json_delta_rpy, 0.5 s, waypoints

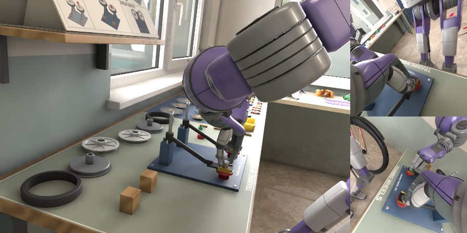R 297 -76 57, 0 0 -100, 11 99 0, 3, tips 15 34 124, 16 60 125, 7 45 63, -11 43 55. L 296 74 58, 0 0 -100, 58 81 0, 8, tips 15 -30 124, 15 -63 126, 6 -43 74, -10 -40 66. Base. Camera 231 756 349, 29 -92 -27, -94 -33 10

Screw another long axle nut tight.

{"right": {"position": {"x": 0.5, "y": 0.0, "z": 0.7}, "rotation": {"roll": 0.0, "pitch": 0.0, "yaw": -0.4}, "grip": 0.00, "thumb": {"thumb_x": 13.9, "thumb_y": 34.1, "thumb_z": -18.0}, "index": {"index_x": 6.1, "index_y": -31.1, "index_z": -16.0}, "middle": {"middle_x": -0.1, "middle_y": 0.2, "middle_z": 0.7}, "ring": {"ring_x": 0.0, "ring_y": 0.0, "ring_z": -0.1}}, "left": {"position": {"x": 0.0, "y": -0.1, "z": 0.0}, "rotation": {"roll": -0.1, "pitch": 0.0, "yaw": -0.3}, "grip": 0.00, "thumb": {"thumb_x": 3.6, "thumb_y": -34.5, "thumb_z": -15.1}, "index": {"index_x": 6.0, "index_y": 33.7, "index_z": -15.8}, "middle": {"middle_x": 0.0, "middle_y": -0.1, "middle_z": -2.9}, "ring": {"ring_x": 0.0, "ring_y": 0.0, "ring_z": -3.0}}}
